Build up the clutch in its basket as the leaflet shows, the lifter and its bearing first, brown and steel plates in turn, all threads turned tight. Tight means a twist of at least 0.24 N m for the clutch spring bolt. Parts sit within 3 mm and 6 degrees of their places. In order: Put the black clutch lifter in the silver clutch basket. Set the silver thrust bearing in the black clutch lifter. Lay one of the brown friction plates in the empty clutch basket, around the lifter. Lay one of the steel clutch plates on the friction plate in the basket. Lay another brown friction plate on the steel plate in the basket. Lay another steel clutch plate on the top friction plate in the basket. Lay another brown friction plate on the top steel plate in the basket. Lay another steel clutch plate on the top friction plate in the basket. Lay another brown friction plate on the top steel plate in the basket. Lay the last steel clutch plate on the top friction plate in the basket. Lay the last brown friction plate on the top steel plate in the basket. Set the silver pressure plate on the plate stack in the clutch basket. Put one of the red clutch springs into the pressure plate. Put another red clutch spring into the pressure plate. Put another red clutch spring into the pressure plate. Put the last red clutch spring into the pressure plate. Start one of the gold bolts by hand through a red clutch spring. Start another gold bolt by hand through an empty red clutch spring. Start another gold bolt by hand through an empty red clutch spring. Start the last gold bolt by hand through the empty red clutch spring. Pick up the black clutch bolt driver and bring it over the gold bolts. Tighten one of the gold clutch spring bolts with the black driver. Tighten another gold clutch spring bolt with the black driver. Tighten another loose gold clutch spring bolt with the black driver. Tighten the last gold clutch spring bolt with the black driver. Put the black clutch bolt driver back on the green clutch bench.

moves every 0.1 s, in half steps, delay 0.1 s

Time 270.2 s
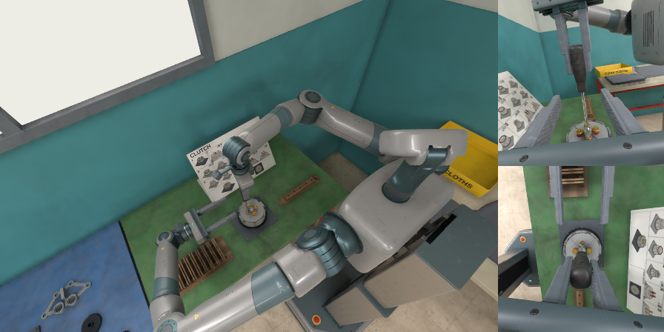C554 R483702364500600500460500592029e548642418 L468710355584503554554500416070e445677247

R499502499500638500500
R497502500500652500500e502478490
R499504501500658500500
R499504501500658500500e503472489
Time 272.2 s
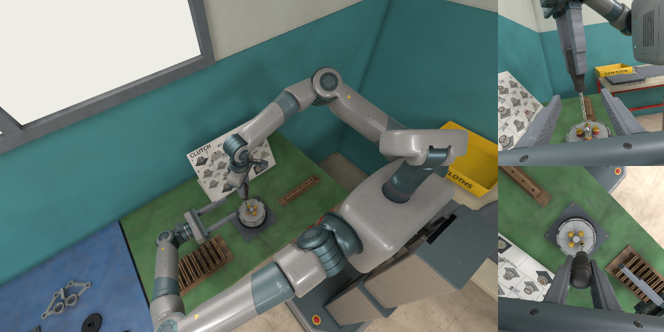C554 R483702366499600499452499412029e555614409 L468710355584503554554500416070e445677247

R507504496501638499500e495504491
R507504496501634499500e493510496
R507504496501634499500e492510497
R506504495501632499500e492508494
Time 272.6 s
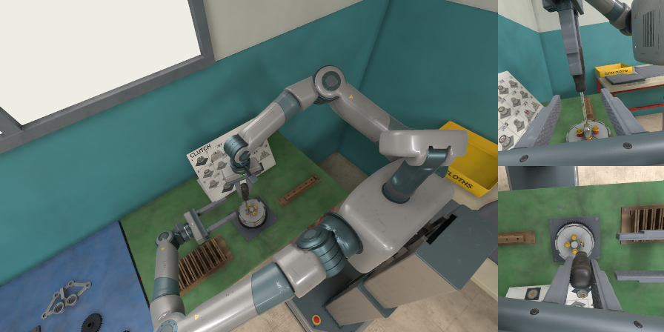C554 R483702365499600500405499470029e555612407 L468710355584503554554500416070e445677247

R504504496499630499500e492512497
R504504496499600499500e490514498
R504504499499562499515
hold
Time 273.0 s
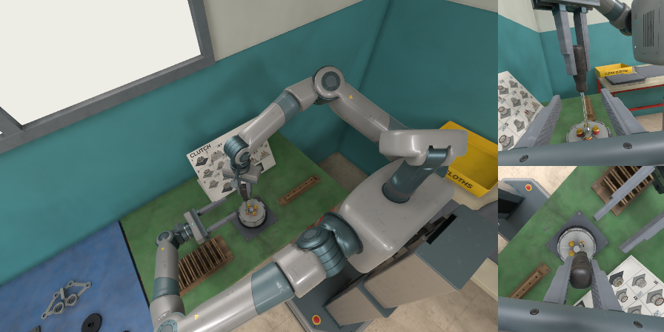C554 R483702365499600500407499538029e555612407 L468710355584503554554500416070e445677247

hold
R503498497
R503496497500496500500
R504496499500460500500
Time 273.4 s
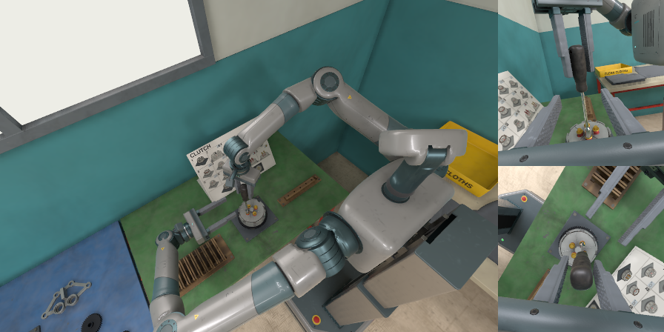C554 R483703365500600500413500549044e555613407 L468710355584503554554500416070e445677247

R503498500500412500500
R503500500500370500500
R503500500500348500500e485554528
R503498500501342501500
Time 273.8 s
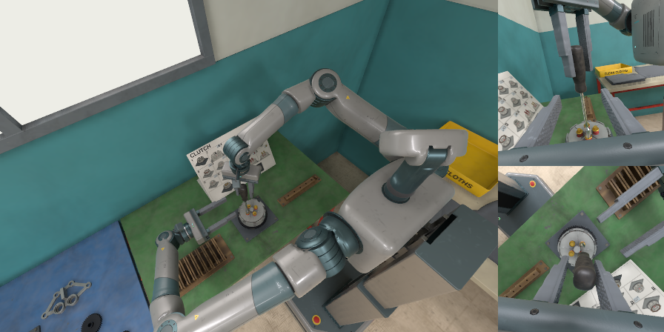C554 R483703364500600500401500515044e554617410 L468710355584503554554500416070e445677247

R503498500501340501500
R501498499500340500500e487550518
R503500500500338500500
R501498501500338500500
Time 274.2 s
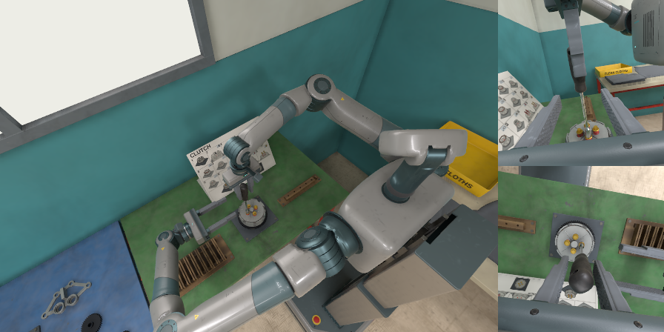C554 R483703364500600500425500434044e552625415 L468710355584503554554500416070e445677247

R503498500500338500500e487544509
R503498500500340500500
R503498500501342501500
R503500497501344501500e489536502
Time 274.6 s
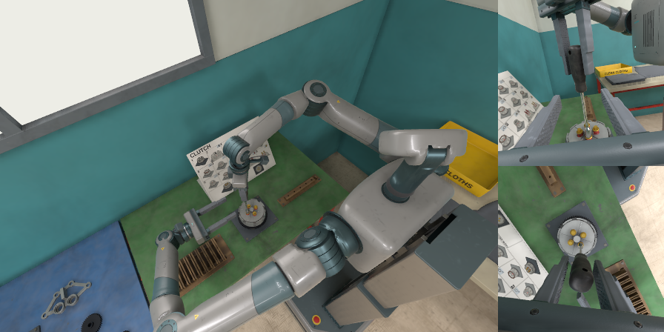C554 R483703365500600500504500400044e551632417 L468710355584503554554500416070e445677247

R501498499501346501500
R503500500500346500500
R503498500500346500500e489532500
R503500500500346500500
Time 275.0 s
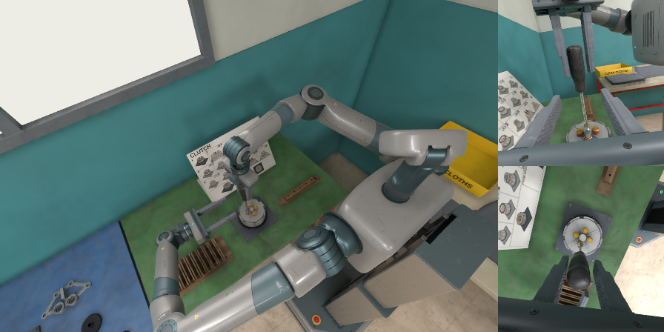C554 R483703365500600500578500437044e550638418 L468710355584503554554500416070e445677247

R503498500501346501500
R503498500501346501500e492524497
R503498500501346501500
R503498500500348500500
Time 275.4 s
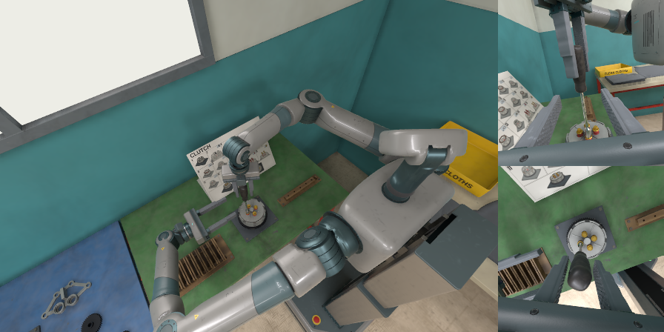C554 R483703365500600500599500517044e548642419 L468710355584503554554500416070e445677247

R503500500500348500500e492526497
R503498500500346500500
R500498500500346500500
R503498500500346500500e493518496
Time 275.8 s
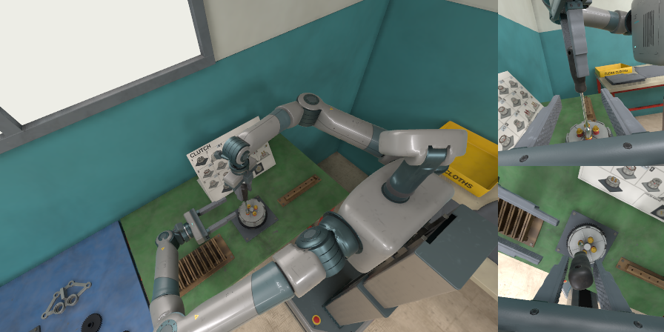C554 R483703365500600500554500584044e548646419 L468710355584503554554500416070e445677247

R503498500500346500500
R503498500501354501500
R503498500500392500500
R503500500500438500460
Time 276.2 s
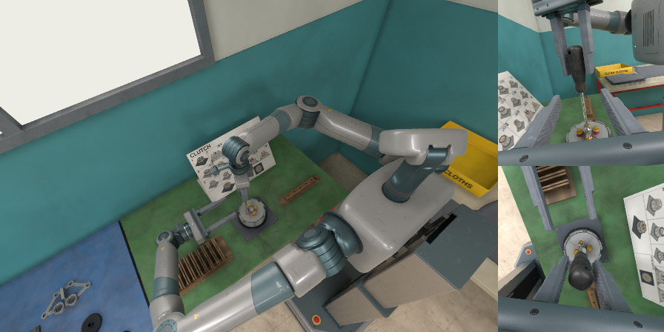C554 R483703365500600500473500596044e547649419 L468710355584503554554500416070e445677247

R501498499500476500460
R501498499500494500467
hold
hold
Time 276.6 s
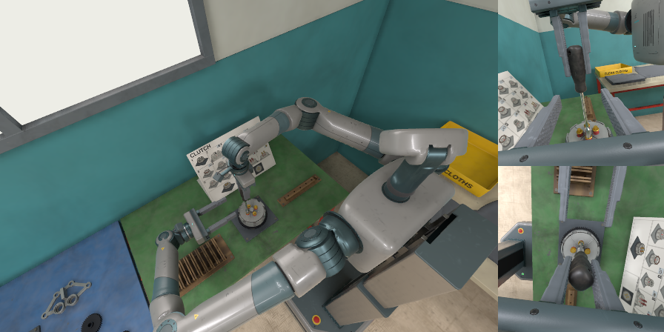C554 R483703365500600500448500586033e547650419 L468710355584503554554500416070e445677247

R504498499
hold
hold
R503498500499500501500
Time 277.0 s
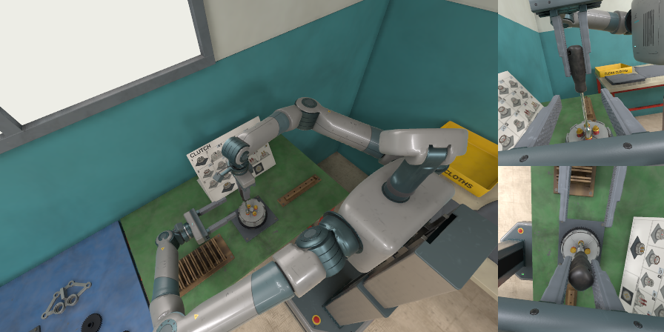C554 R483703365500600500448500586033e547650419 L468710355584503554554500416070e445677247

hold
hold
R503498497499546501500e503476497
R503498497500594503500
R503498497500632503500
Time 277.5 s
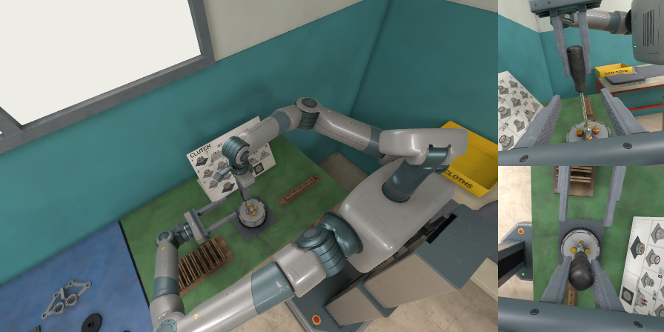C554 R483703365500600500452500588033e547649419 L468710355584503554554500416070e445677247

R503498500500648503500e503478497
R503498500499652501500
R501498501499654501500e503478497
R503498500501654501500
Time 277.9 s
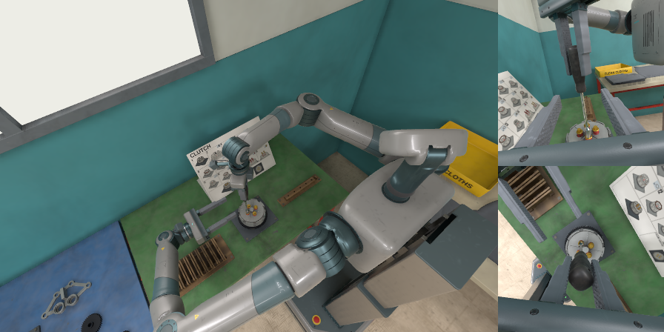C554 R483703365500600500525500597033e548645419 L468710355584503554554500416070e445677247

R503498500501654501500e504470493
R503498500501654501500
R503498500501654501500
R503498500501654501500e502472490
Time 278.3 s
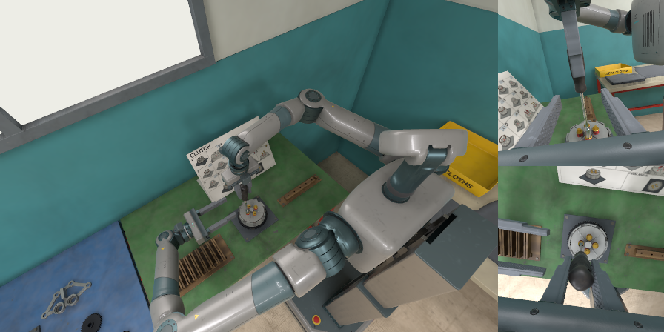C554 R483703365500600499589500546033e549640419 L468710355584503554554500416070e445677247

R503498500500654500500
R503498500500654500500e502468487
R503498500501658499500
R503498500501660499500e505462482
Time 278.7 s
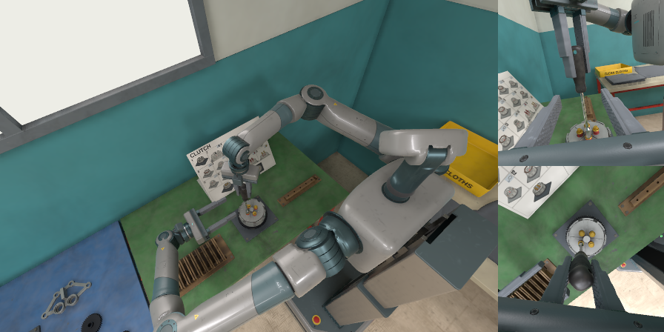C554 R482703365500600499593500464033e550636418 L468710355584503554554500416070e445677247

R503498500501662499500
R506498500501662499500e505458479
R506498500501662499500
R506498500501660499500e505458476
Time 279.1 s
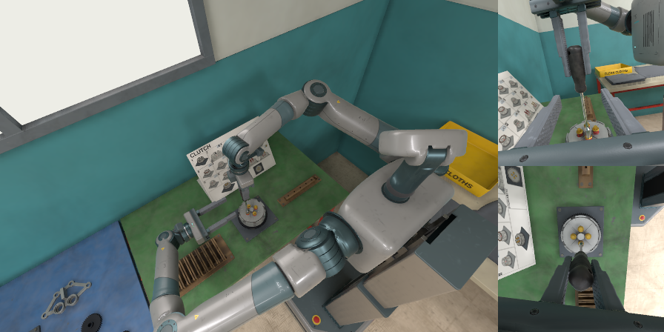C554 R482703365499600499532500405033e551630416 L468710355584503554554500416070e445677247

R506498500500660500500
R504498499499662499500e504456469
R504498499499662499500
R504498499499662499500
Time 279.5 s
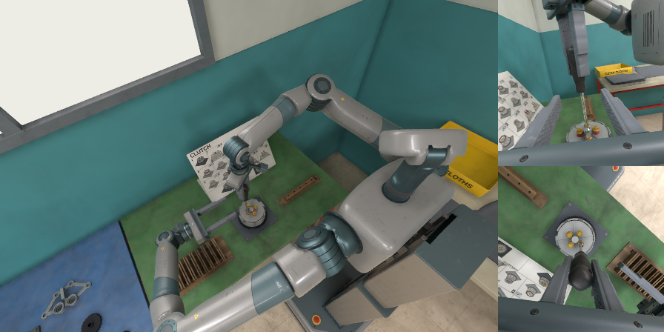C554 R482703365499600500447499415033e553623413 L468710355584503554554500416070e445677247

R504498499499662499500e506454459
R504498499499658499500e504462463
R504498499499650499500e501480477
R504498499500636500500e496494487
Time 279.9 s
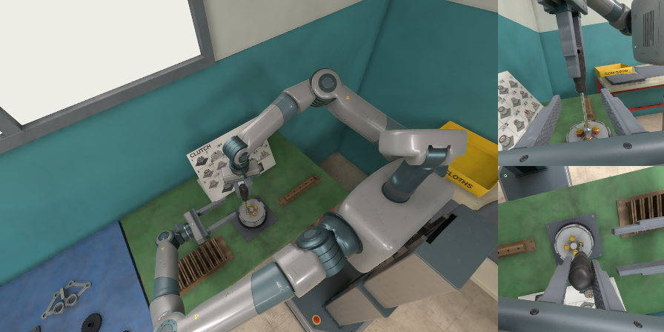C554 R482703365500600500401500487033e554615408 L468710355584503554554500416070e445677247

R504498499500596500500
R503498500500554500511
hold
hold
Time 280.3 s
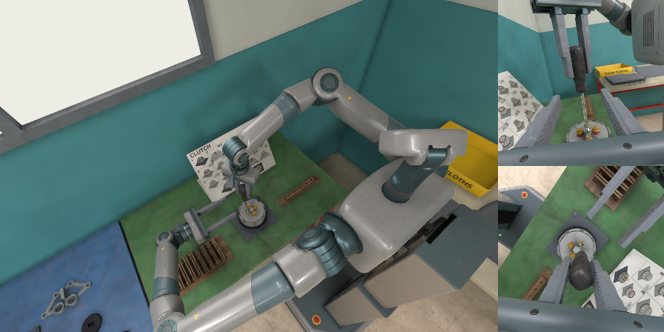C554 R483703365500600500411500546044e554613406 L468710355584503554554500416070e445677247

R503496500499502501500
R503498500499492501500
R504498499500452500500
R504498499500402500500
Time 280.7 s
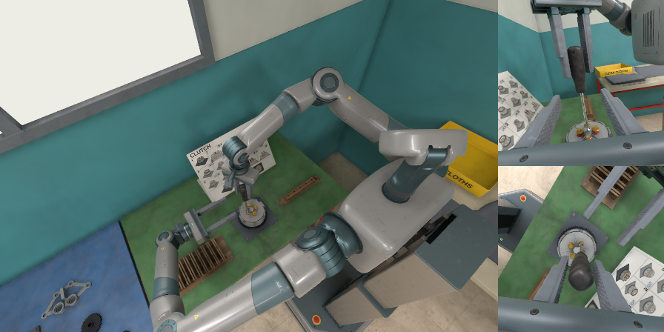C554 R482703365500600500412500548044e554613406 L468710355584503554554500416070e445677247

R504498499500364500500e486550529
R503498500500346500500
R503498500500342500500
R503498500500340500500e485554522
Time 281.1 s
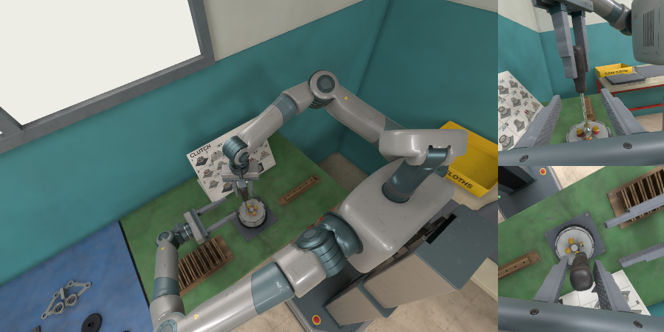C554 R483703365500600500401500489044e553619411 L468710355584503554554500416070e445677247

R503498500500340500500
R503498500501338501500e487548515
R503498500501338501500
R503498500501338501500e487544509
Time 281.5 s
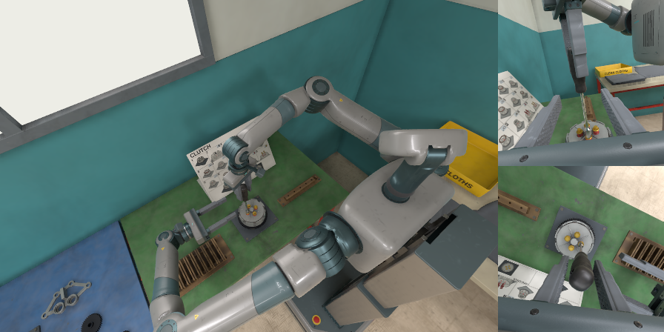C554 R482703365500600500445500416044e551627415 L468710355584503554554500416070e445677247

R503498500500338500500
R504500499500338500500e490534504
R504500499500340500500
R504498499501344501500
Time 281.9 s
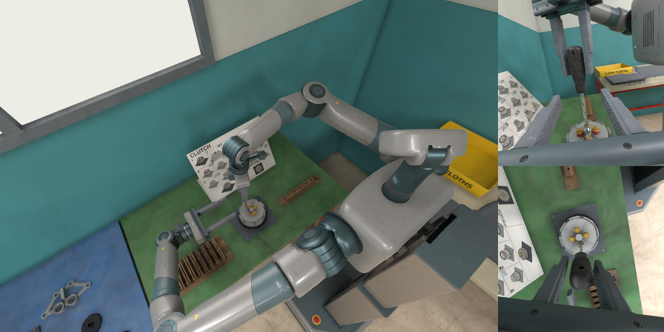C554 R482703365500600499530500405044e550634418 L468710355584503554554500416070e445677247

R504498499501346501500
R503498500501346501500e489532500
R503498500501346501500
R503498500501346501500
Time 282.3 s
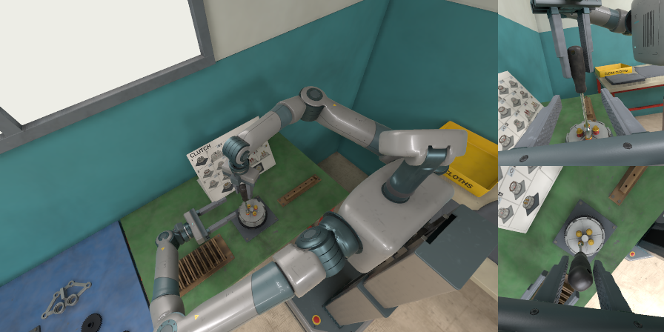C554 R483703365500600500592500460044e549639419 L468710355584503554554500416070e445677247

R504498499500346500500e492526497
R504498499500346500500
R503498500500346500500
R503498500501346501500e493518496
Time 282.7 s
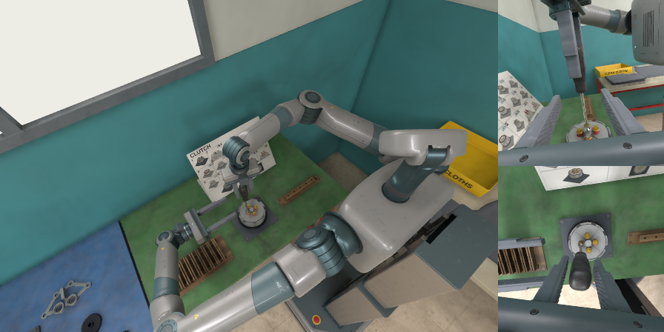C554 R483703365500600500591500542044e548643419 L468710355584503554554500416070e445677247

R503498500501346501500
R503498500501346501500
R504498499500346500500
R504500499500346500500e494516497
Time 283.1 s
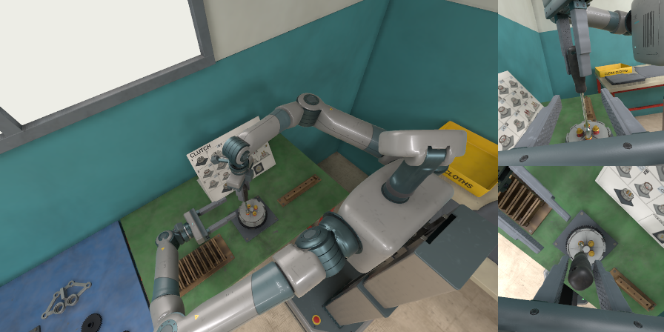C554 R482703365500600500528500596044e548646419 L468710355584503554554500416070e445677247

R503498500500364500500
R503498500500408500500
R503498500500452500460
R504498499500482500460
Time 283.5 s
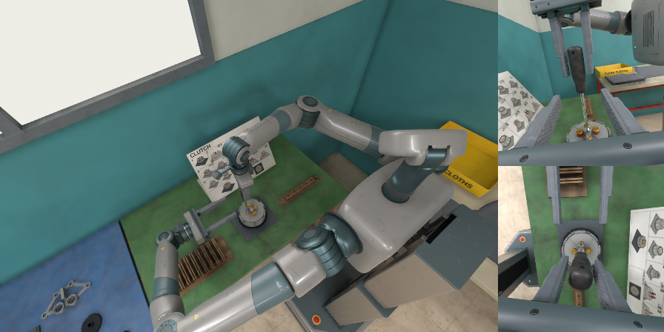C554 R482703365500600500455500589044e547648419 L468710355584503554554500416070e445677247

R504498499500494500490
R504498499500500500490
R503498500500500500490
hold
hold
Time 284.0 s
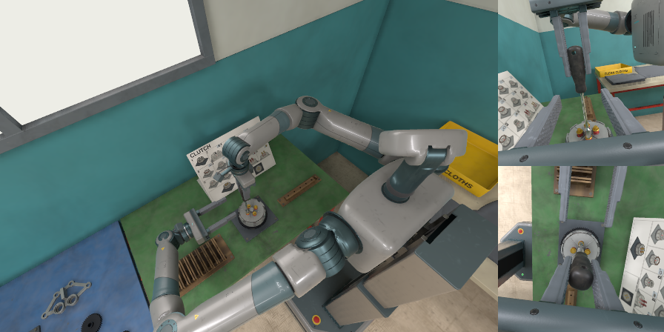C554 R483703365500600500448500586033e547648419 L468710355584503554554500416070e445677247

hold
R504498499
hold
hold
R504498499500548500500e504468496
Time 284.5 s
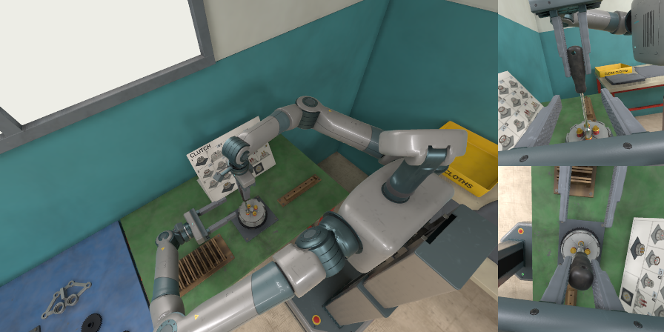C554 R482703365500600500448500585033e547649419 L468710355584503554554500416070e445677247

R503498500500594500500
R503498500500634500500e507454493
R503498500500648500500
R503498500500652500500
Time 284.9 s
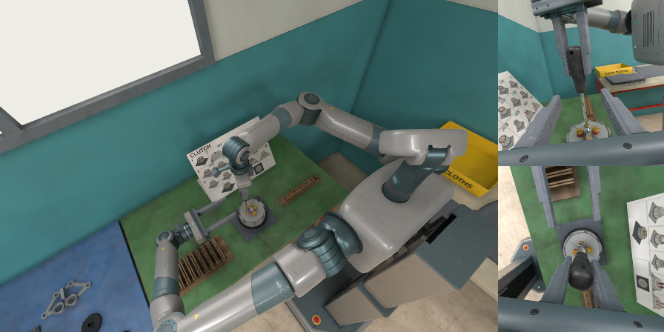C554 R483703365500600500483500599033e548644419 L468710355584503554554500416070e445677247

R503498500500654500500e502476493
R503498500500654500500
R504498499500654500500e503470492
R504498499501650501500
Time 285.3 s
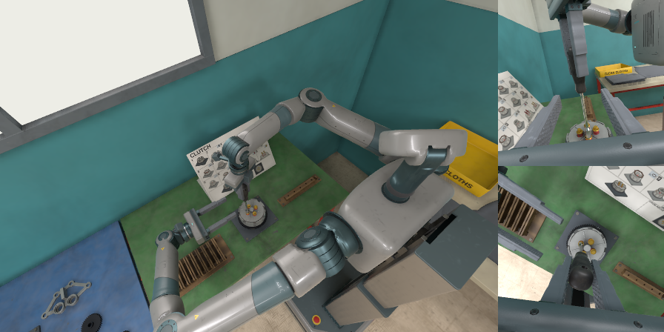C554 R482703365500600500562500578033e549639419 L468710355584503554554500416070e445677247

R504498499500646500500
R503498500500646500500
R503498500500648500500
R503498500500652500500
